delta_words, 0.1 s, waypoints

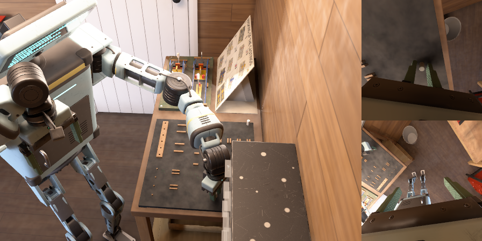R -320 634 545, 0 100 0, -62 0 -79, 110. L 76 1095 724, 0 100 0, -60 0 -80, 26. Base. Camera 1124, -3 70 71, 100 5 0

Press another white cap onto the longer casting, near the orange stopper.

R down 1 L right 0 close 26 B500500500
